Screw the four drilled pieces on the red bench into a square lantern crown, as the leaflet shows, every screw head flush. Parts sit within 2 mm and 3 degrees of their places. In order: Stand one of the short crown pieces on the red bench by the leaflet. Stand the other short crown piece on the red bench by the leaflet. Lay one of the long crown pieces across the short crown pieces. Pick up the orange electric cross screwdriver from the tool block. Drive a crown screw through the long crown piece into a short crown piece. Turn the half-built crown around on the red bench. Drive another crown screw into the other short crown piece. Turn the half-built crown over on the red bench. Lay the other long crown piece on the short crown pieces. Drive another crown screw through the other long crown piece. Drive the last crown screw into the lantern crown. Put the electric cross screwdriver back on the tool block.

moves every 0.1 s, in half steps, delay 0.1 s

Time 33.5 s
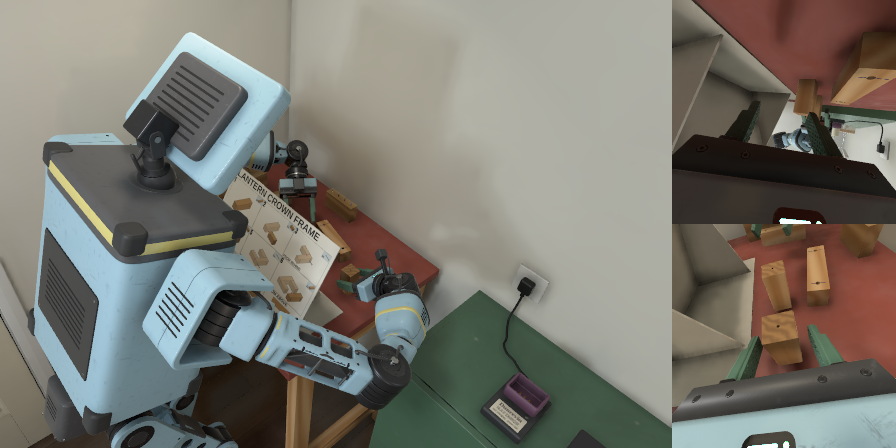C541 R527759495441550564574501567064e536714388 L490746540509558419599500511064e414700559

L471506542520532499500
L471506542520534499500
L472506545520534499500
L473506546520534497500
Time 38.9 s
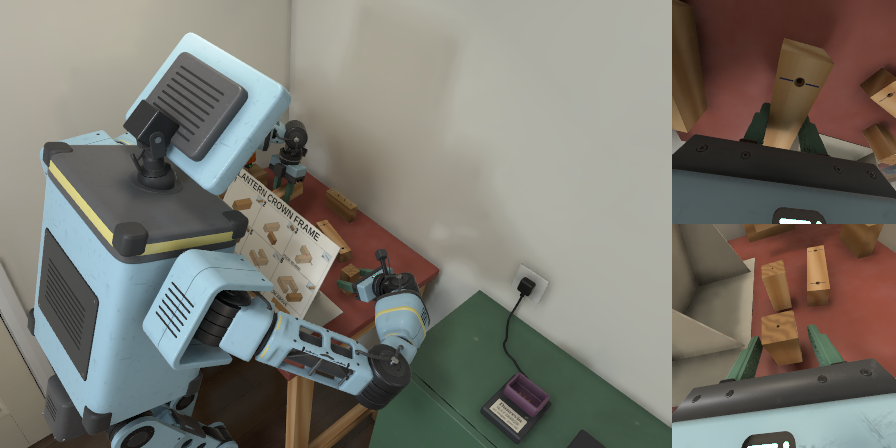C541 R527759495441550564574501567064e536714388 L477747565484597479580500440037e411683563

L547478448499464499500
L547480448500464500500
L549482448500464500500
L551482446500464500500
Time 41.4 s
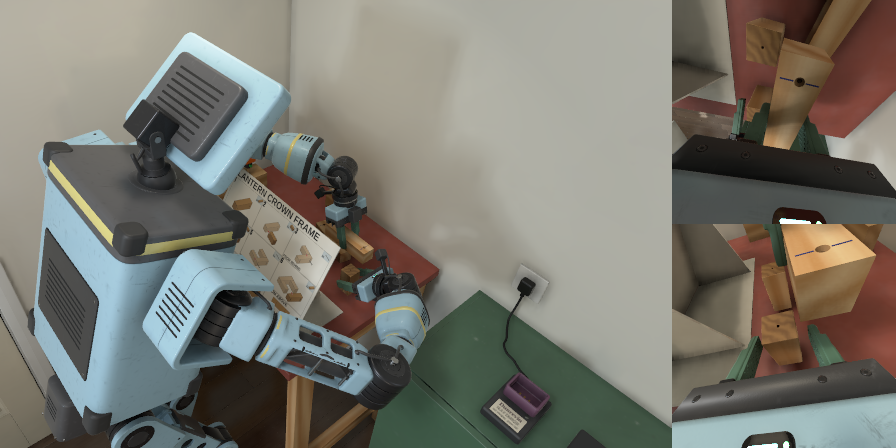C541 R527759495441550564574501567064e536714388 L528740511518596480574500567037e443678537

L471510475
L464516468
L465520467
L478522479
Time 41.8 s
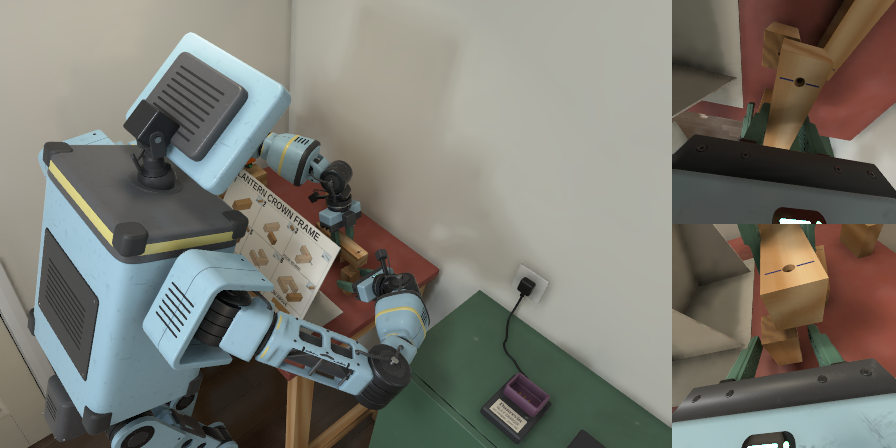C541 R527759495441550564574501567064e536714388 L522743506518596481574499567037e440678541

L491522492
hold
L500504500
hold
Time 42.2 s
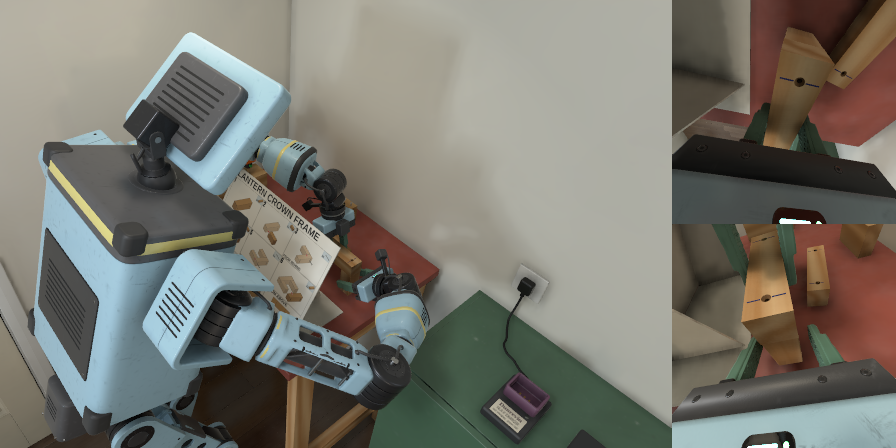C541 R527759495441550564574501567064e536714388 L520746504518596481574500567037e440679541

L500502500
L500502500500498500527
hold
hold
hold
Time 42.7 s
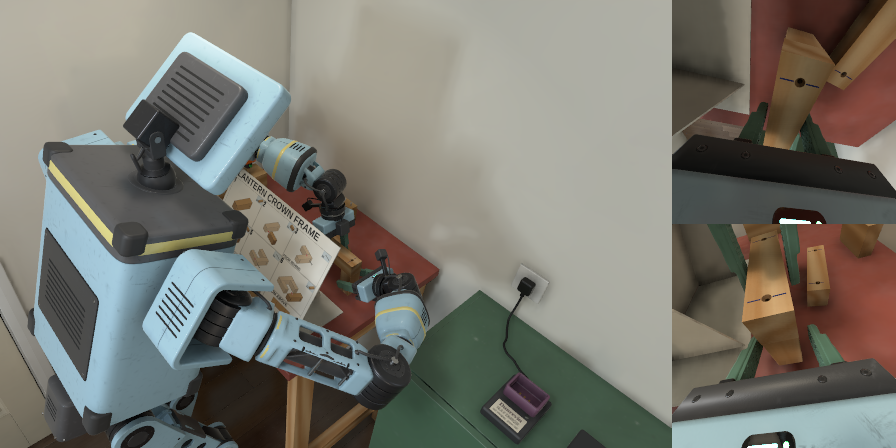C541 R527759495441550564574501567064e536714388 L520747504518596481574500568059e440679541

hold
hold
L496478504
L492454512
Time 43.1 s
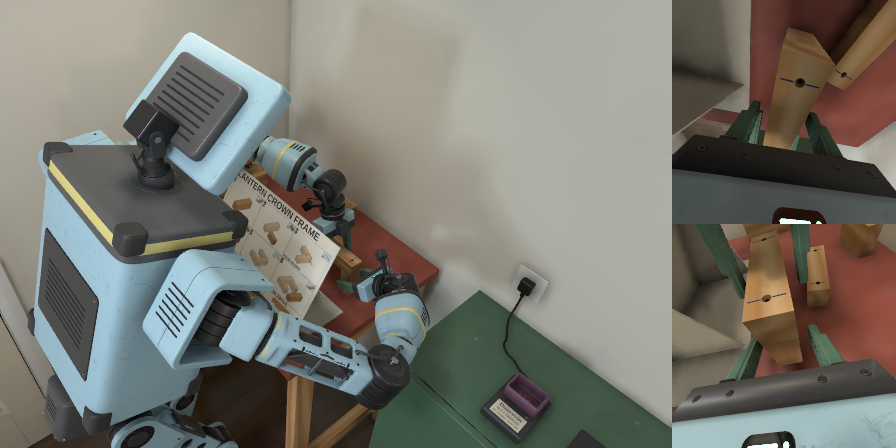C541 R527759495441550564574501567064e536714388 L520746504518596481574500568064e440679541

L482434525501500501500
L471432536504500507500
L455446559513500512500e471450522
L441470577519500518500e467454524
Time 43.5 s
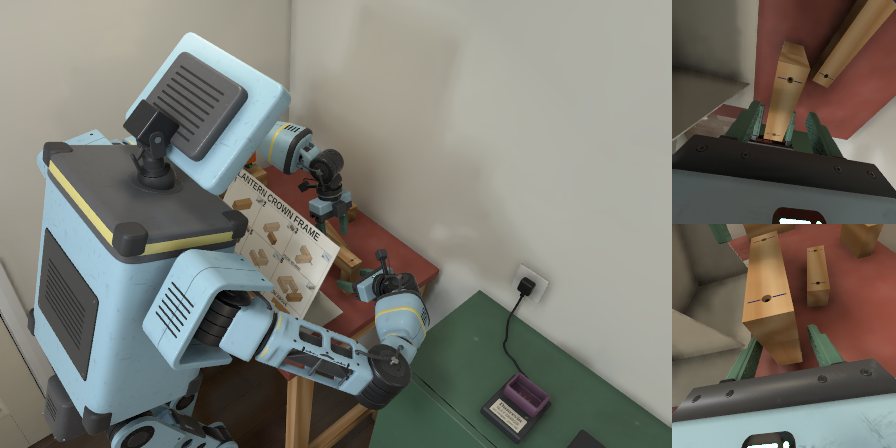C541 R527759495441550564574501567064e536714388 L514732513514598485574500568064e434669546

L435482587520500519500
L433486588520500519500
L435482590520500519500
L433482588520500519500
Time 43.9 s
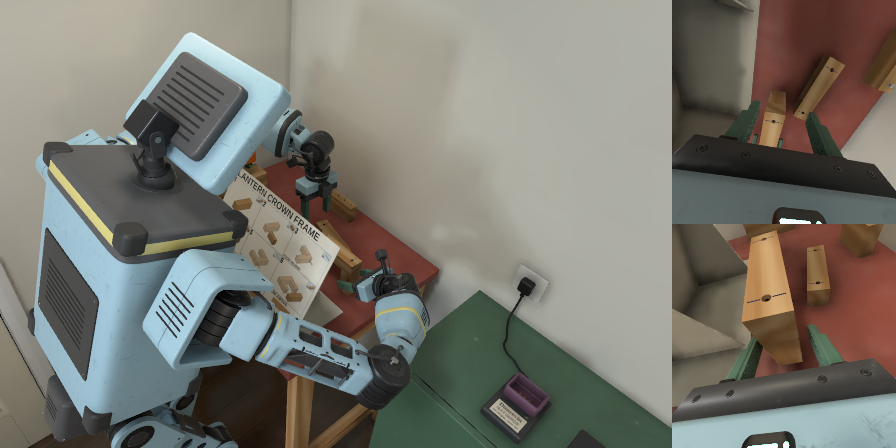C541 R527759495441550564574501567064e536714388 L499728531500600500574500568064e426663552

L435482587519502518500
L435482587519502518500
L436482588519500518500e464474515
L436482588519500518500
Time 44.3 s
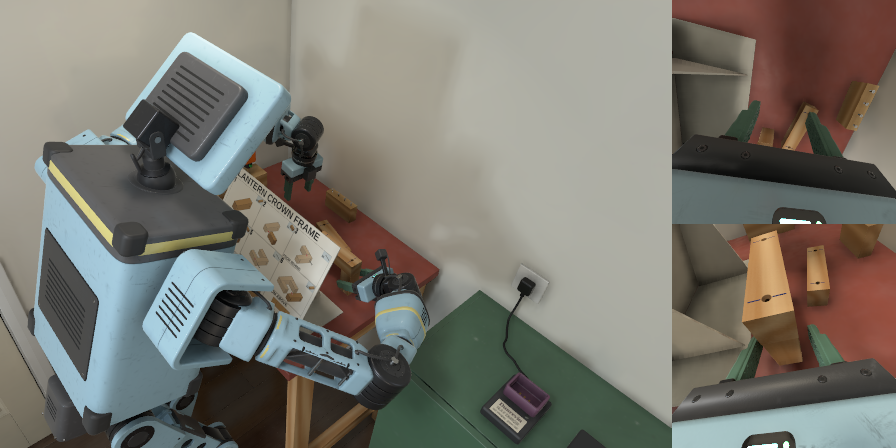C541 R527759495441550564574501567064e536714388 L485724550488598514574500567064e418658557

L435480587517500516500
L435482587519500515500
L435480587520500516500
L435480587520500519500
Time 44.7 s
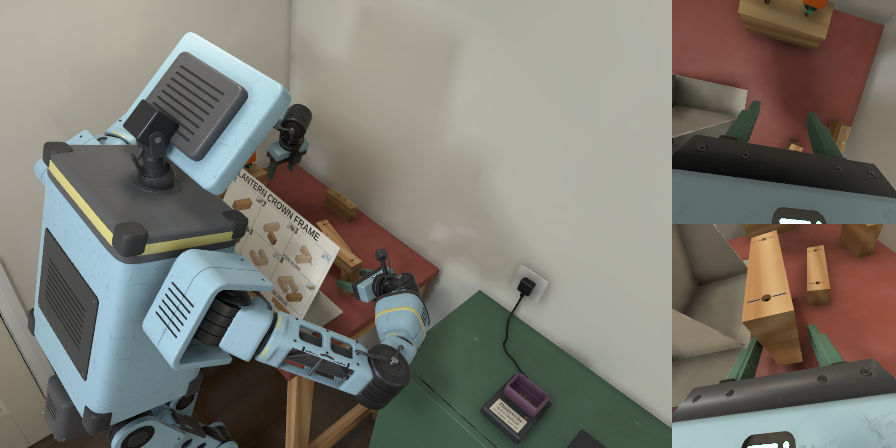C541 R527759495441550564574501567064e536714388 L473721566478594525574499567064e411655559

L437480587520500519500
L437478587520500516500e469482507
L437478584520500516500
L440478578520502519500
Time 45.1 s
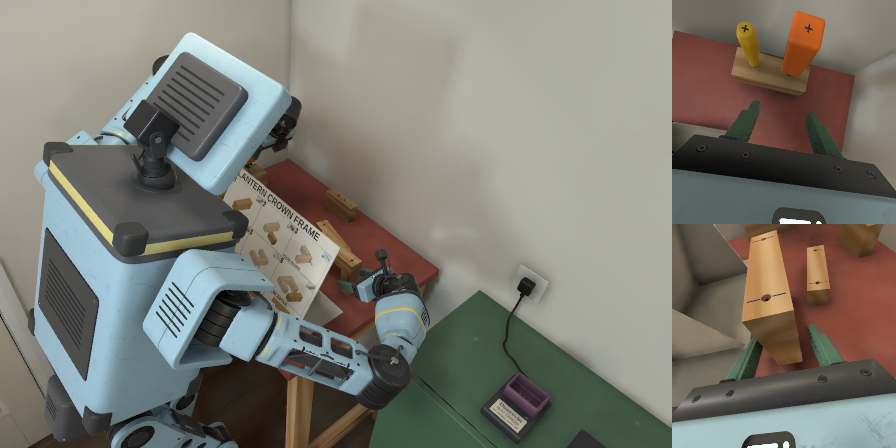C541 R527759495441550564574501567064e536714388 L457716587465585540574499567064e402651562

L454484564517500516500
L469490545513500510500
L484494523
hold
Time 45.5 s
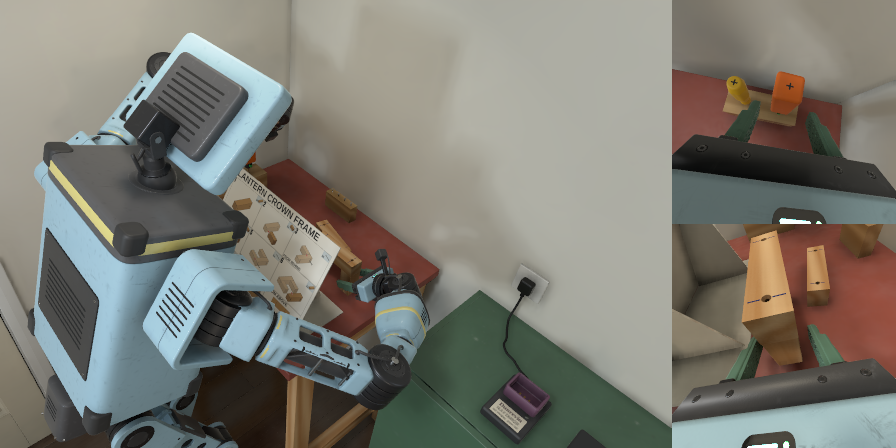C541 R527759495441550564574501567064e536714388 L450713597458577548575499567064e399651563

L500500500501500501500
hold
L500504500
L490518510
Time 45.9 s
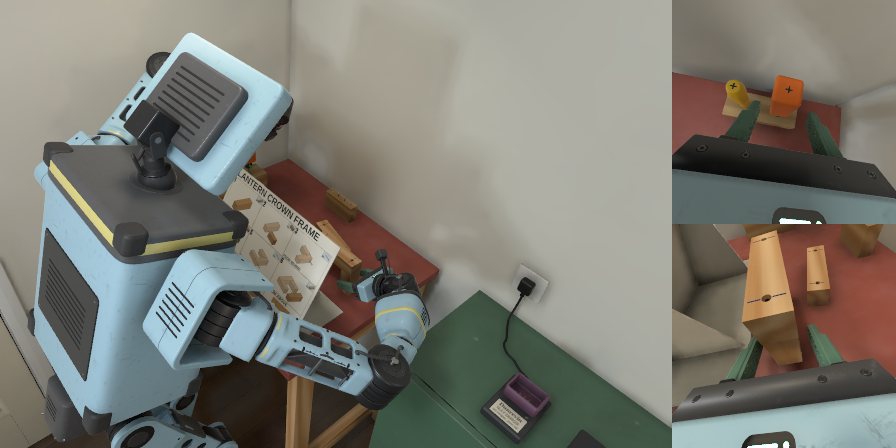C541 R527759495441550564574501567064e536714388 L450713597458577548575499567064e399651563

L481536523
L471552533
L467558538
L473550532
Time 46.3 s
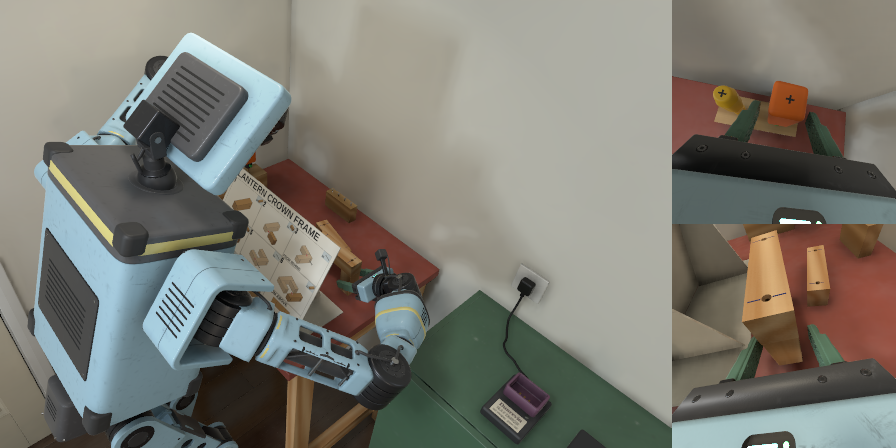C541 R527759495441550564574501567064e536714388 L445722603458577548575499567064e397654565

L482536522e483530512
L492518509e489524509
hold
hold
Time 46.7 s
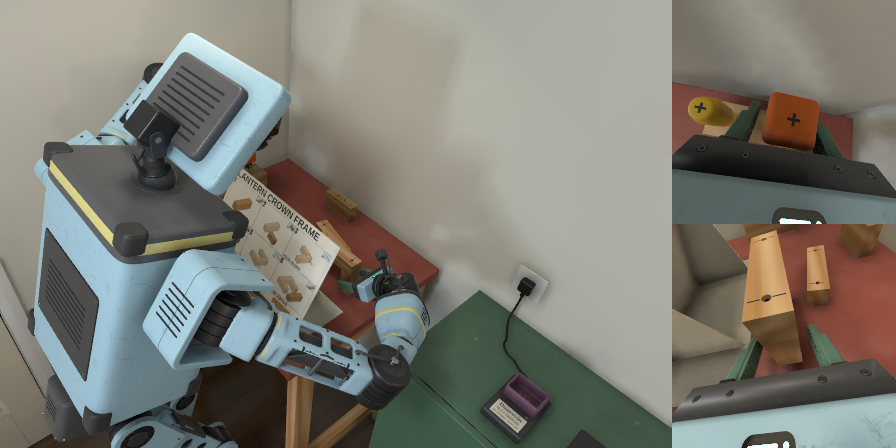C541 R527758495441550564574501567064e536714388 L442728607458577548575499567064e393660567

L500500500500500500460
L500500500500500500460
L500500500500500500460
L500500500500500500460
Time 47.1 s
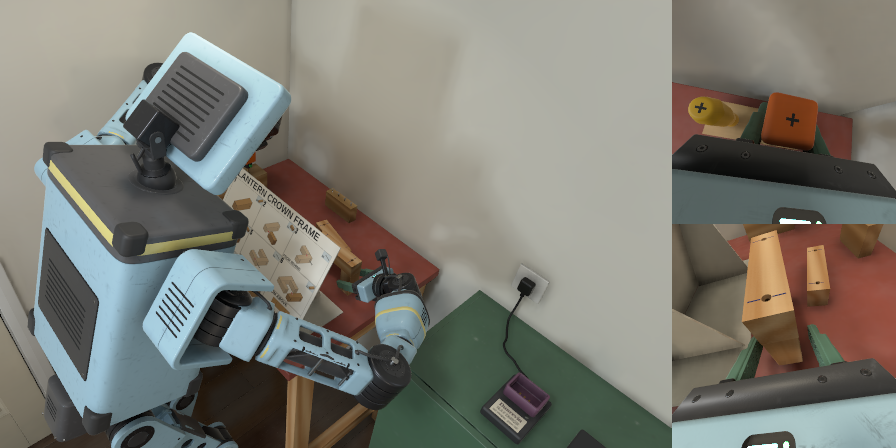C541 R527759495441550564574501567064e536714388 L442728607458577548575499567042e393661567

L500498500500500500490
L500494500500500500490
L500490500500500500490
hold
hold
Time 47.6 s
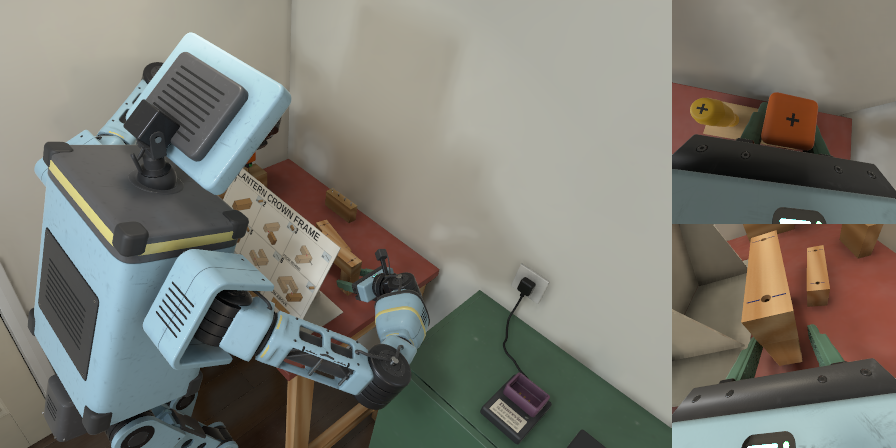C541 R527759495441550564574501567064e536714388 L442727607458577548575499567042e393660567

hold
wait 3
R507478493 L500476500
R512454484 L500454500
R522434474 L501440499
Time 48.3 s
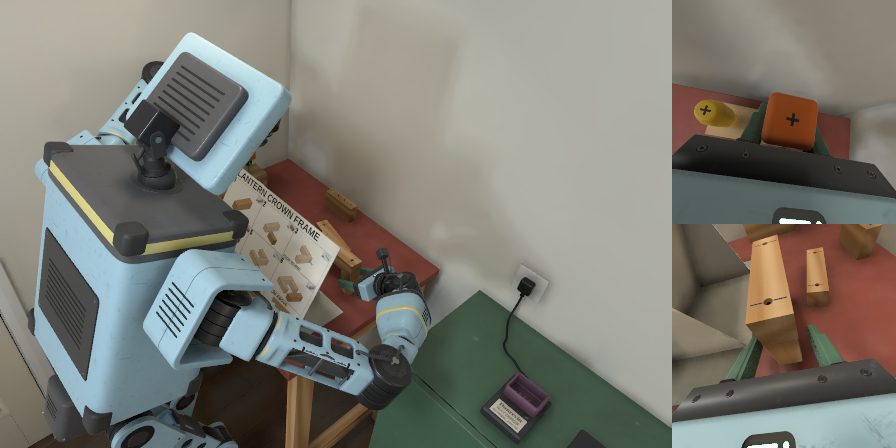C541 R528754494441550564574501567064e537712386 L442722607458577548575499567042e392658567

R526436467 L501438499
R530464465 L501434499
R526500470 L500432500
R516510483 L504434504500502500500
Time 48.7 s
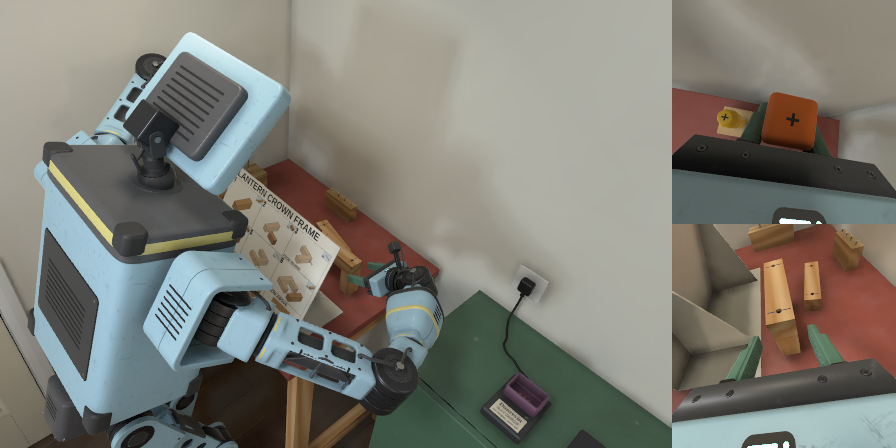C541 R533746487441550564574501567064e538707381 L442711607458577548575499566042e391654566

R505504494 L516436512500506500500
L542448534500518500500
L569462555500530500500
L584472560500536500500
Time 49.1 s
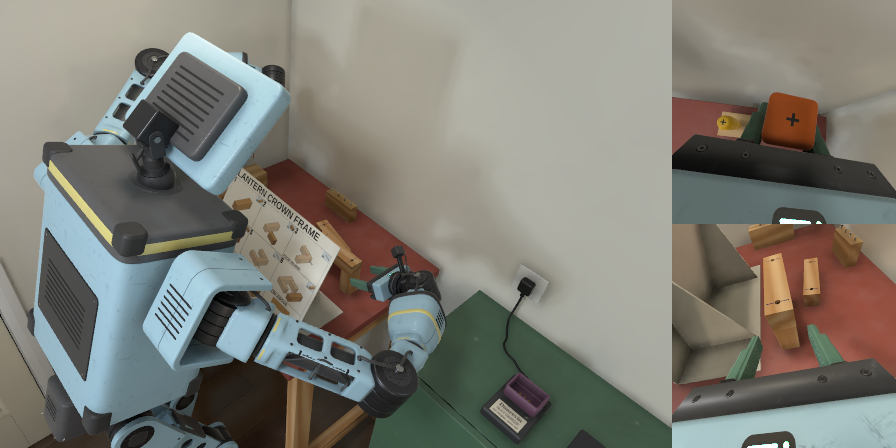C541 R534747486441550564574501567064e538708380 L447699612463577551580499559042e393649564

L588476553501538501500
L587480541503540500500
L589486529501540499500
L588492517500540500500
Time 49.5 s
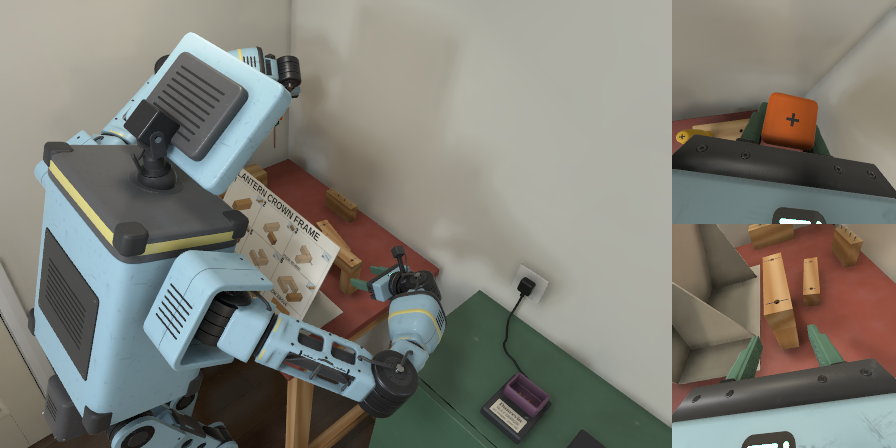C541 R535747486441550564574501567064e538708380 L468694623480577560595499532042e408652560

L588498509500538500500
L586502499501538499500
L585506489501538499500
L583510476501540499500
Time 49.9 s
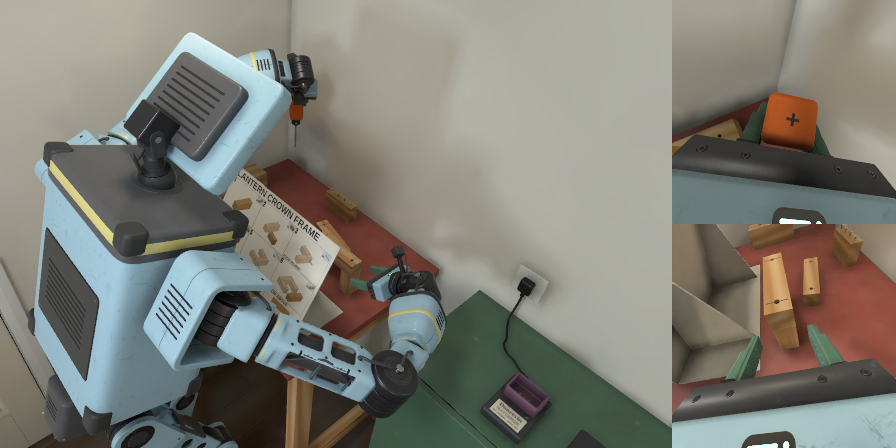C541 R535747486441550564574501567064e538708380 L486694623498577564600499505042e418655556

L580516465500538500500
L575520455500538500500
L572524447500538500500
L568528437500538500500e504502496
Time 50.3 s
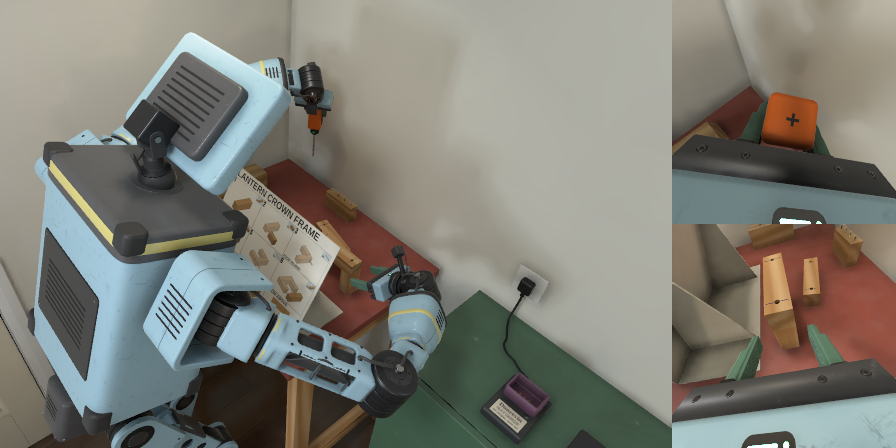C541 R535747486441550564574501567064e538708380 L503698615515577562597500476042e422658554

L564532429499538499500e503500497
L556534421499536499500
L547536418500534500500
L536528432500528500500
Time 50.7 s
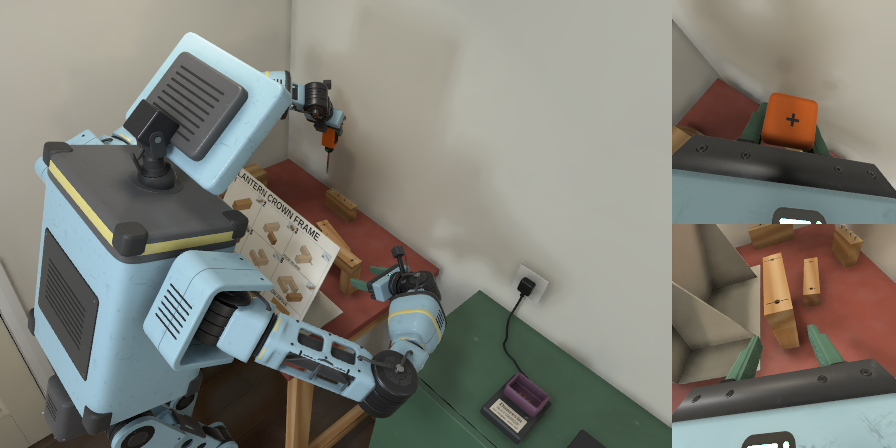C541 R535747486441550564574501567064e538708380 L514705601530577557589499454042e422658553

L524520451500518500500
L512510476500510500500
hold
hold
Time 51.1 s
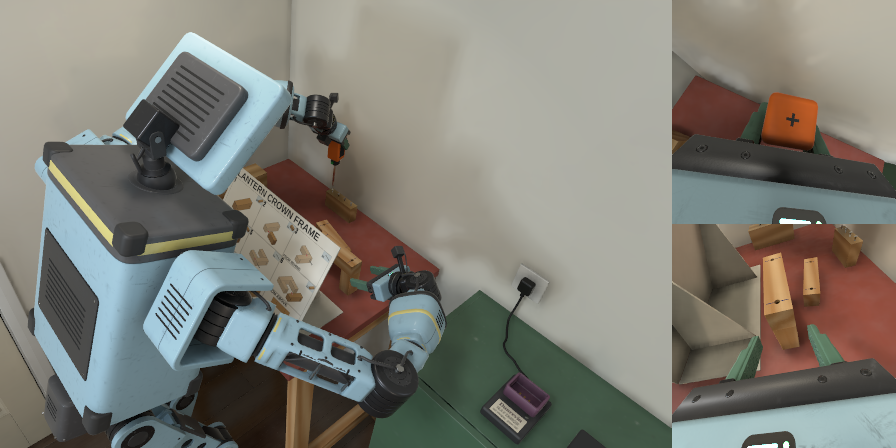C541 R535747486441550564574501567064e538708380 L519709592537577553582500443042e423659554

hold
R490508510
R481516520
R473522529
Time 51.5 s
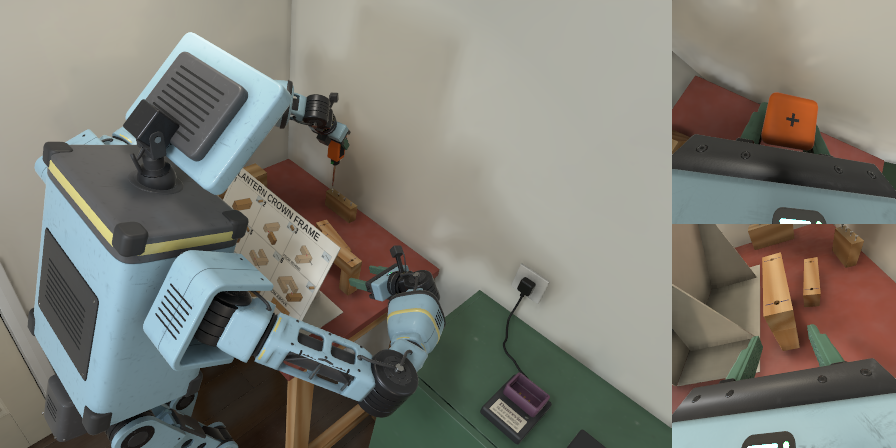C541 R533749488441550564574501567064e538709382 L519709592537577553582500443042e423659554

R471524533e501510523
R475520529e501506520
R484512517
R493506507
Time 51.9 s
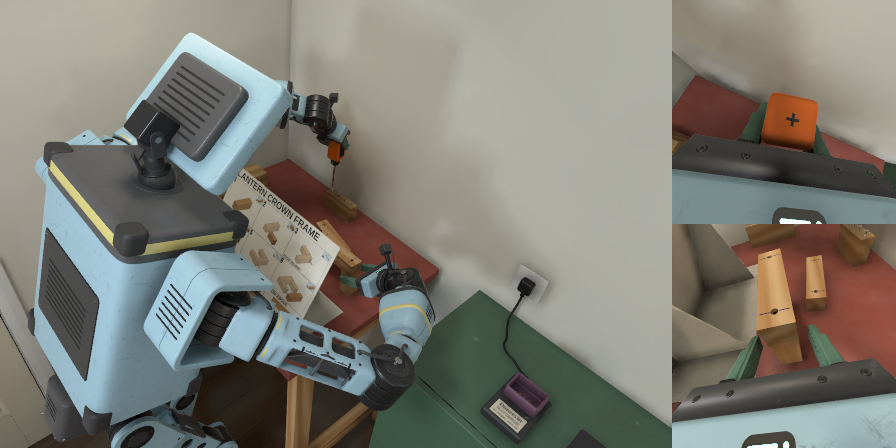C541 R528752494441550564574501567064e538711386 L519709592537577553582500443042e423659554

hold
R500500500
R500500500500500500460
R500500500500500500460
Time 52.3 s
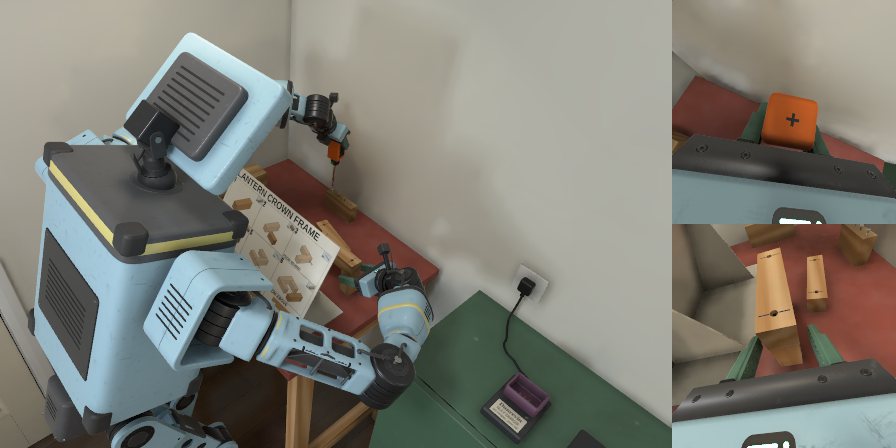C541 R527753494441550564574501567056e538711386 L519709592537577553582500443042e423659554

R499500499500500500460
R499500499500500500460
hold
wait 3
L499508499
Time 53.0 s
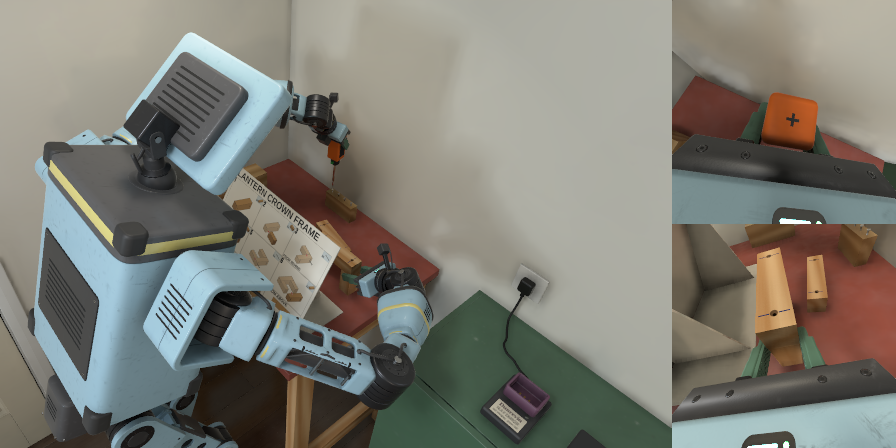C541 R527753494441550564574501567038e538711386 L519709592537577553582500443042e423659554

L500518500
L500522500
L501516501
L501512501
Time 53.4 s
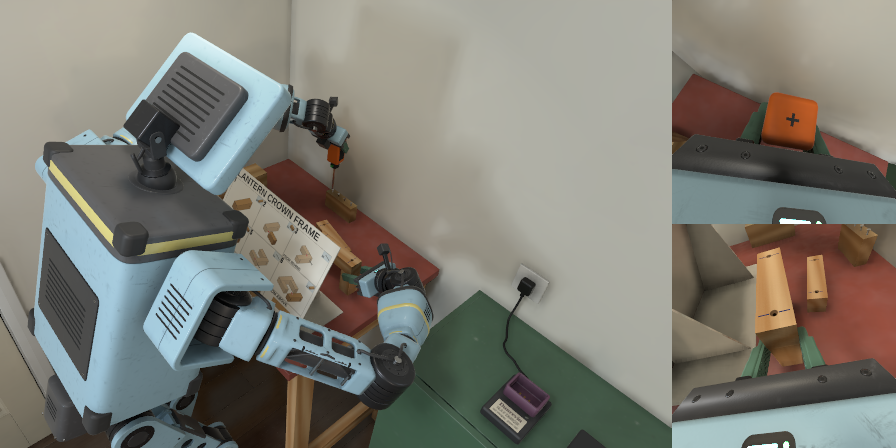C541 R527753494441550564574501567038e538711386 L519712592537576553582499443042e423661554

L500516500
L500514500
hold
hold
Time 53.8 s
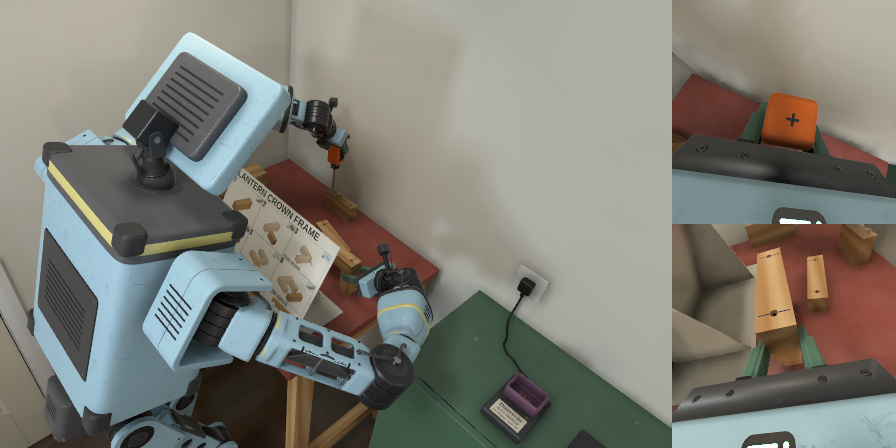C541 R527753494441550564574501567038e538711386 L519713592537576553583499444042e423661554

L500500500
L500488500
L499474501
L500460500
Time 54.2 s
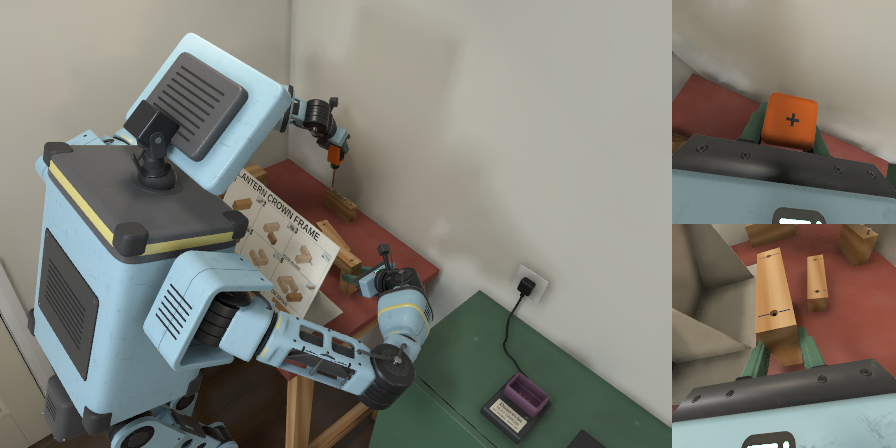C541 R527753494441550564574501567038e538711386 L519711592537577553582500443042e423660554

L499460499
L500462497501500499500
L499462499
L500460500
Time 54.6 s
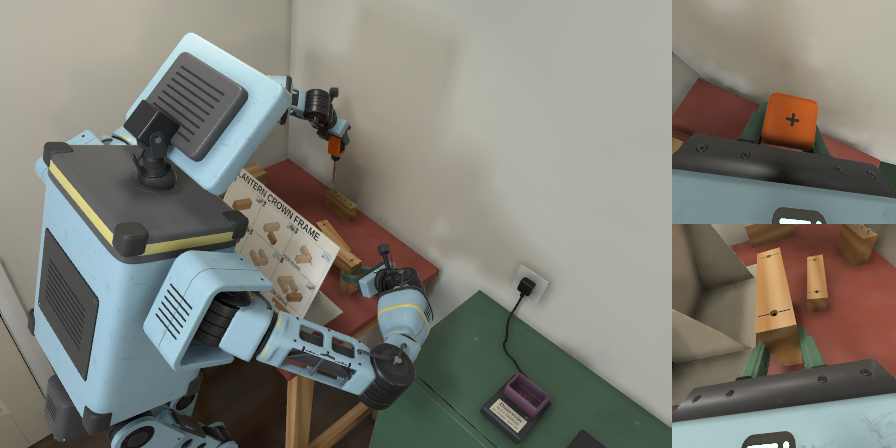C541 R527753494441550564574501567038e538711386 L519703592537576553582499443042e422657553

L500446500
L500432497
L501420493
L502424483500502500500
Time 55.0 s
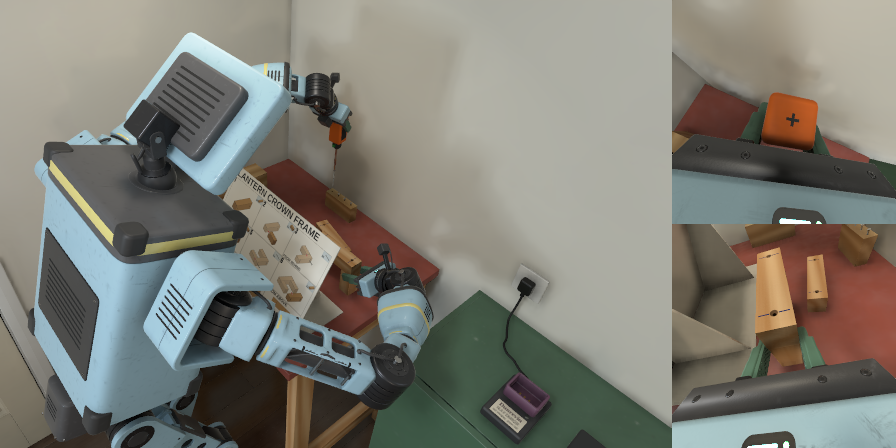C541 R527753494441550564574501567038e538711386 L519691592537576553582499443042e422653552

L507448452500510500500
L513476416500520500500
L517492398500524500500e493474493
L517496395500522500500
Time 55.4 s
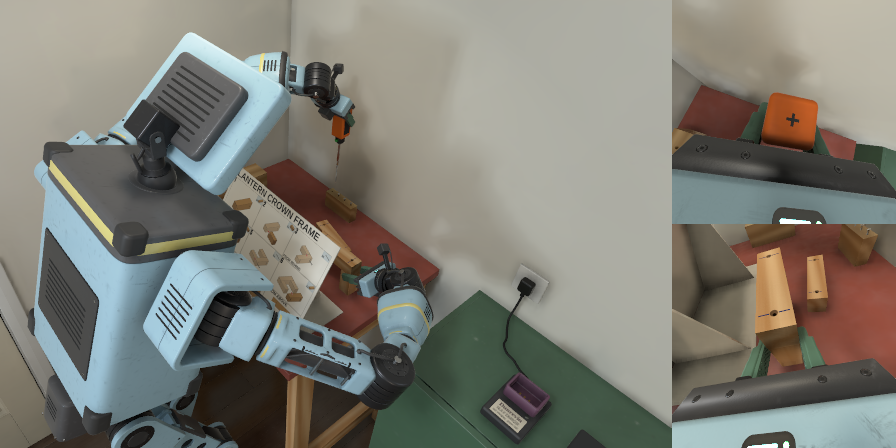C541 R527753494441550564574501567038e538711386 L521682576543576548575499434042e421646550

L515498393500522500500
L515500393500522500500
L518496393499520499500
L517498392499520501500
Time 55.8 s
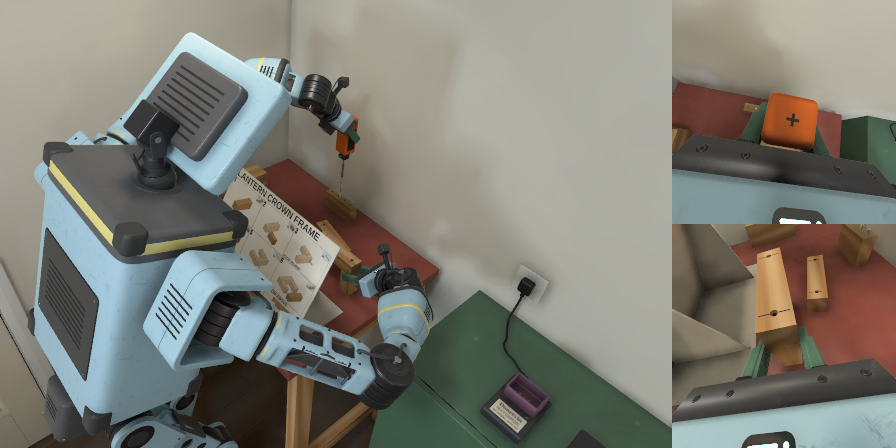C541 R527753494441550564574501567038e538711386 L525682553551576541564499423042e422642547

L515498393499520501500
L515498393500522500500
L515498393500522500500
L515498393500520500500e526488467
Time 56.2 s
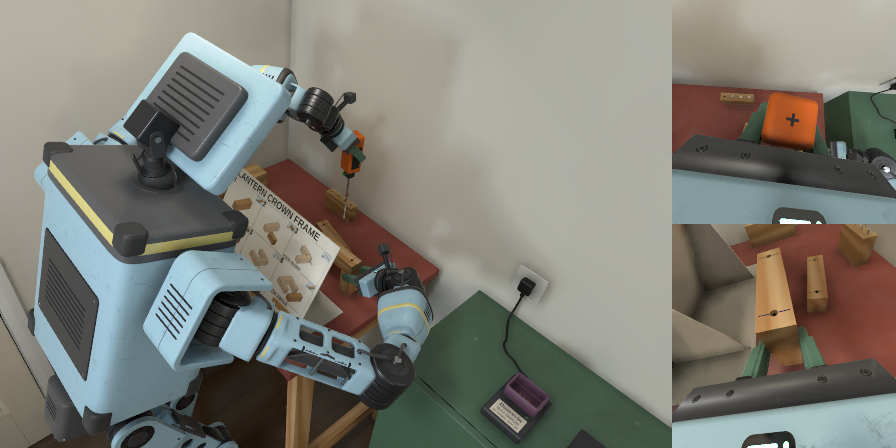C541 R527753494441550564574501567038e538711386 L528682530556576532551499414042e426641542

L515498393500520500500e524488465
L515498393500522500500e526490464
L515498396500522500500
L513498402500522500500
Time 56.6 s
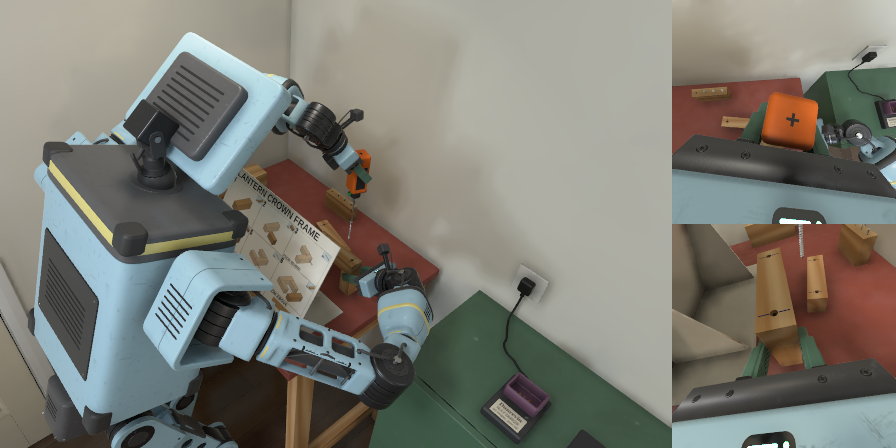C541 R527753494441550564574501567038e537711386 L531682510560576525538500408042e431639536

L511498422497518500500
L506498447499512501500
L502498474500506500500
hold
